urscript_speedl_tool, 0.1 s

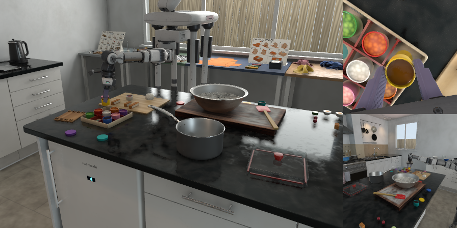R -357 471 1463, -17 98 -5, -26 0 97, 40. Base. Camera 557, 0 36 93, 100 0 0

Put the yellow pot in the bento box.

speedl(in_tool([0.000, 0.000, 0.000, 0.00, 0.00, 0.00]), a=5)
rq_move(172)
set_base([0.000, 0.000, 0.00])
